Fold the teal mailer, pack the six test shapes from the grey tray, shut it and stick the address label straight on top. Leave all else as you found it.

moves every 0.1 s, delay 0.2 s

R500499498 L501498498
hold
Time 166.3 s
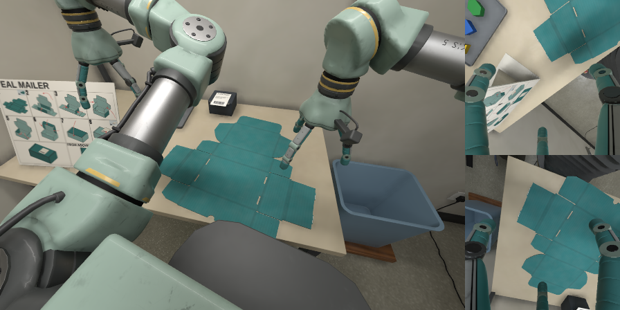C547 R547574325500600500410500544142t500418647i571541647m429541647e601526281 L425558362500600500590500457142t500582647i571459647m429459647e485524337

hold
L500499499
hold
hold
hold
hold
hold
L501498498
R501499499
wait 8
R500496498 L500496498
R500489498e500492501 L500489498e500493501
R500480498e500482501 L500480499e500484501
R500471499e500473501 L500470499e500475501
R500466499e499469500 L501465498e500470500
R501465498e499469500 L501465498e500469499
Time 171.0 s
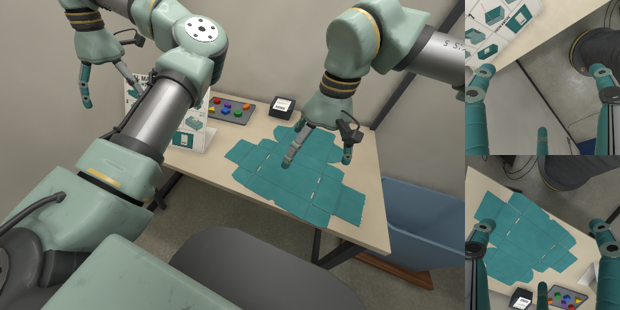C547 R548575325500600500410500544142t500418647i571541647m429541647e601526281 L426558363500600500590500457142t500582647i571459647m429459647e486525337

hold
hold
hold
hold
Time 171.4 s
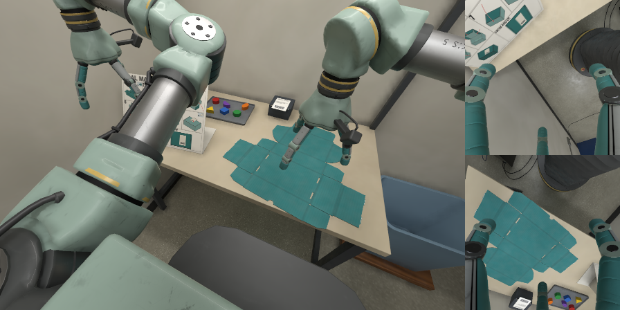C547 R547574324500600500410500544142t500418647i571541647m429541647e601525281 L425558362500600500590500457142t500582647i571459647m429459647e485524337

hold
hold
R498498497500499501500 L499498497
R497498496500497502500 L499498497
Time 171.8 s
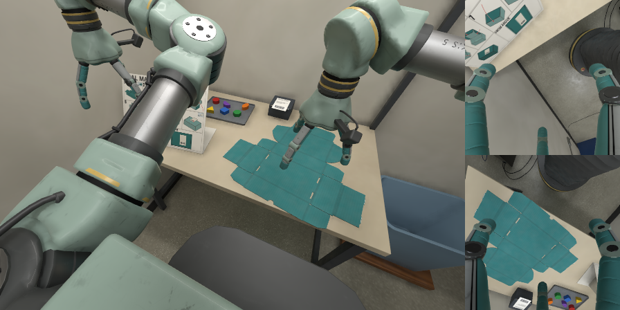C547 R547574325500600500410500544142t500418647i571541647m429541647e601525280 L425558362500600500590500457142t500582647i571459647m429459647e485524337

R495499496500494503500e500500500
R495501496500492504500e501499499
R493501496500490505500e502499498
R490501494500488507500e503500498
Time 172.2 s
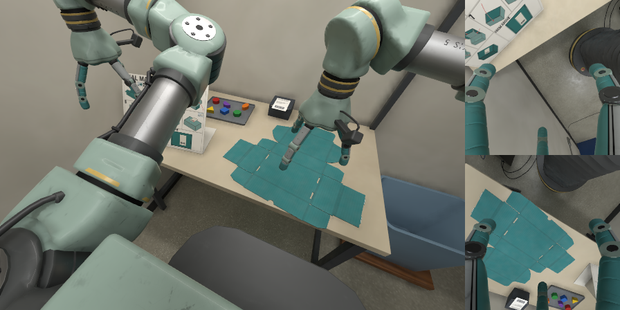C547 R546574324497600499408498539142t500418647i571541647m429541647e601525280 L425558362500600500590500457142t500582647i571459647m429459647e485524337

R487501493500487509500e503500498
R485500492500485511500e504499497
R483500491500483512500e505499496
R481499490500482514500e506501496
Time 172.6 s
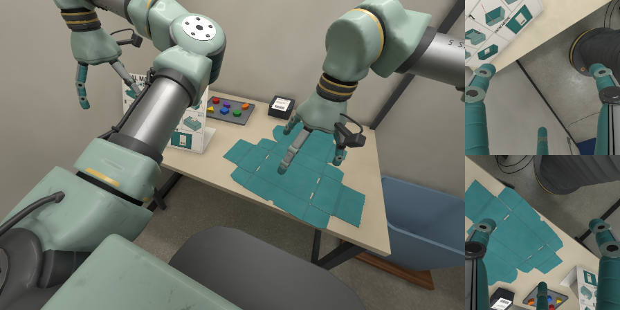C547 R542575323489599498404489526142t500418647i571541647m429541647e602525279 L425558362500600500590500457142t500582647i571459647m429459647e485524337

R478498489501481516500e506501496
R476496488502481518500e507501495
R473493487503481520500e508500494
R472491487504481522500e508500494
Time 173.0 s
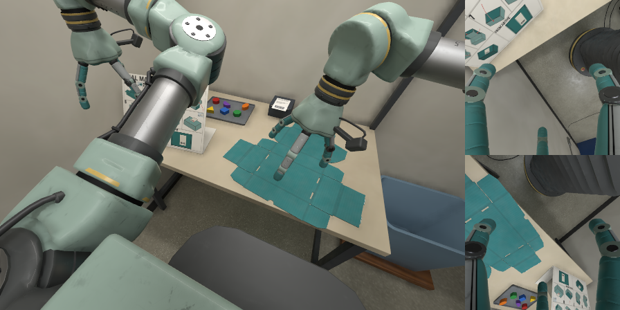C547 R534575320473596495404473505142t500418647i571541647m429541647e604524278 L425558362500600500590500457142t500582647i571459647m429459647e485524337

R470488487505482524500e509500493
R469484488506483526500e509501493
R469480490508486528500e510501492
R469476492509488529500e510501492
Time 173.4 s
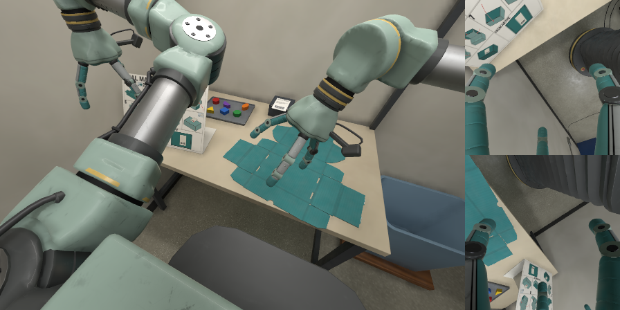C547 R524572316451587492415450484142t500418647i571541647m429541647e607524276 L425558362500600500590500457142t500582647i571459647m429459647e485524337

R471472495511491530500e511501491
R472469499512494530500e510501491
R476467504513498530500e511503491
R480465509514503529500e510502491
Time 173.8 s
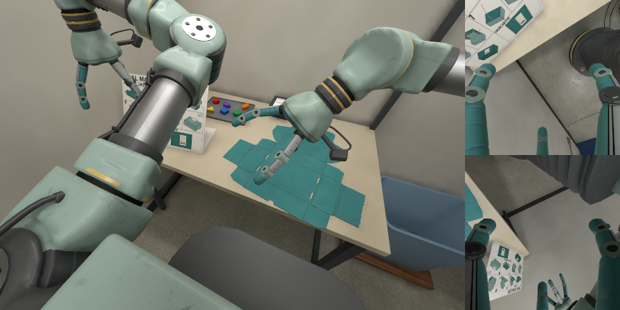C547 R513563315426567494438429467142t500418647i571541647m429541647e610523273 L425558362500600500590500457142t500582647i571459647m429459647e485524337

R486464515515507527500e511502490
R492464521515512525500e511502490
R500467527515516523500e511503490
R507470533515520520500e511501489
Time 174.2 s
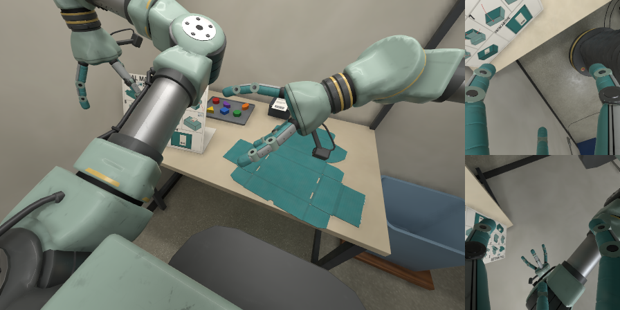C547 R507551320410542507459420457142t500418647i571541647m429541647e613522269 L425557362500600500590500457142t500582647i571459647m429459647e485524337

R516477538514524516500e511502489
R525484541513527511500e511503489
R534493542510530506500e512503488
R542502541508532501500e511503488
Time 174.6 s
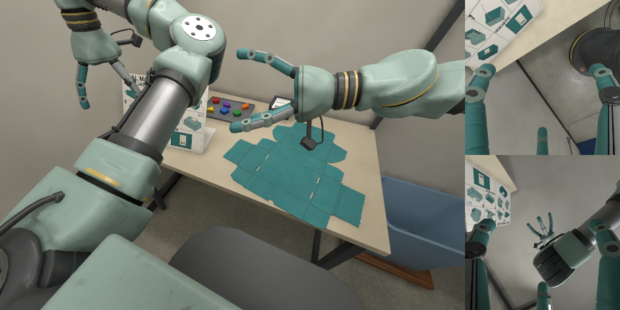C547 R510542332408521535464420453142t500418647i571541647m429541647e617522265 L425558362500600500590500457142t500582647i571459647m429459647e485524337

R549511539505533496500e510501488
R555520535502533491500e510502488
R560529528499532486500e509500488
R564536521495531482500e509502489
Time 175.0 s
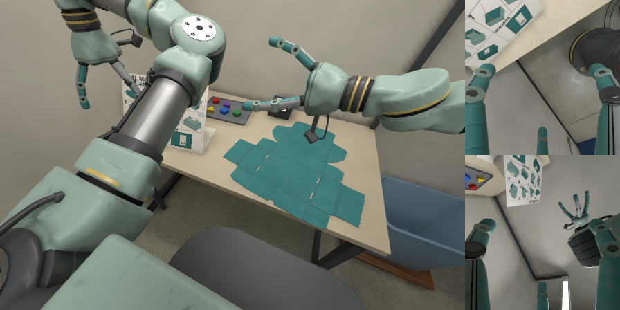C547 R526544347427518566447424463142t500418647i571541647m429541647e620522261 L425558362500600500590500457142t500582647i571459647m429459647e485524337

R566541512491529480500e508500489
R567543505488527479500e507500490
R566543497485524478500e506498490
R563540491482521478500e505498492
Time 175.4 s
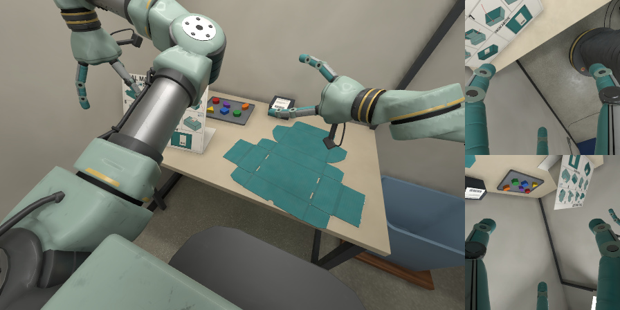C547 R548558353458536583425435490142t500418647i571541647m429541647e623523257 L425558362500600500590500457142t500582647i571459647m429459647e485524337

R559536485480518480500e504498493
R555531480479516482500e503498494
R550526477478514484500e502498495
R544521475478512486500e501497496
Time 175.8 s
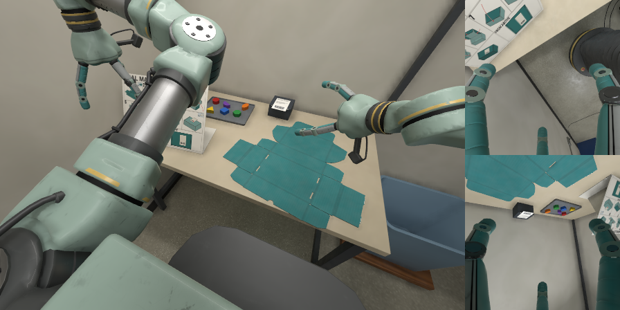C547 R569572349486559579413455519142t500418647i571541647m429541647e625523253 L425558362500600500590500457142t500582647i571459647m429459647e485525337

R539516474478510489500e501497496
R533511473479508491500e501498497
R527507472479507493500e501498498
R522504472480505495500e500499499
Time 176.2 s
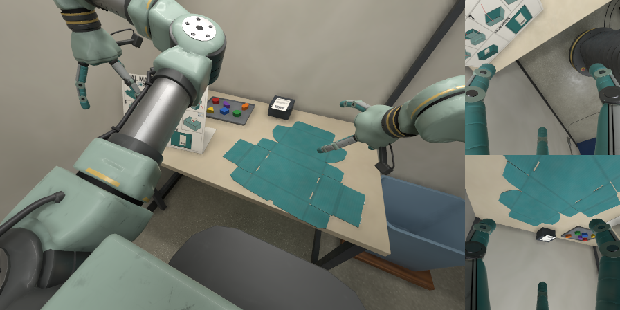C547 R583578340504578563411474538142t500418647i571541647m429541647e626522251 L425558362500600500590500457142t500582647i571459647m429459647e485524337

R518502472481504496500e500498499
R515500473482502498500e500499499
R511498474483501499500e500499499
R509496476484499500500e499498500
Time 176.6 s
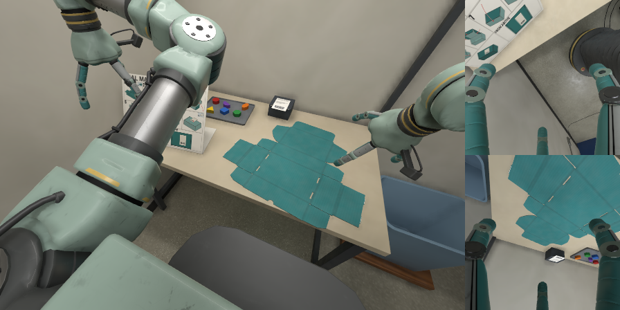C547 R590580331511589544412488547142t500418647i571541647m429541647e627521250 L425558362500600500590500457142t500582647i571459647m429459647e485524337

R506496477486499500500e500500500
R505495479487498500500e500501501
R503495481489498500500
R502495484490497501500
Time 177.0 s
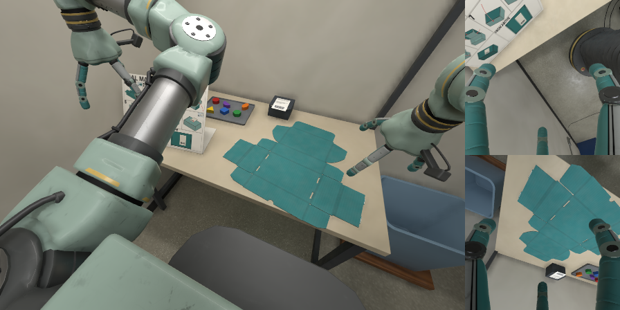C547 R592580323510595529412495547142t500418647i571541647m429541647e627520249 L425558362500600500590500457142t500582647i571459647m429459647e485524337

R501495486492497501500
R501496488493498501500e500502501
R501496490494498501500
R500497492
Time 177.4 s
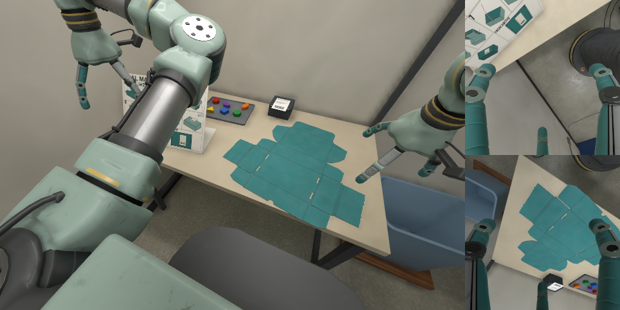C547 R593578318509598520411499545142t500418647i571541647m429541647e627519248 L425558362500600500590500457142t500582647i571459647m429459647e485524337

R500497494497499501500
hold
hold
hold
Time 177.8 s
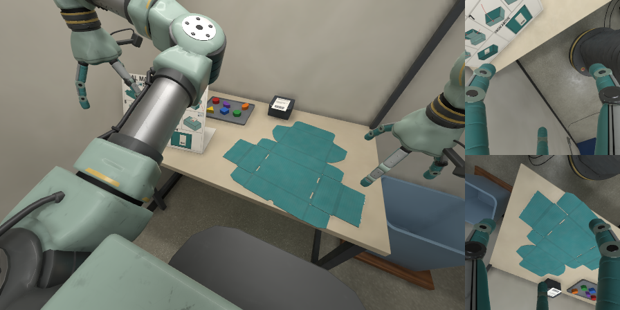C547 R593578316507598516410500544142t500418647i571541647m429541647e627519248 L425557362500600500590500457142t500582647i571459647m429459647e485524337

hold
hold
hold
R499498498
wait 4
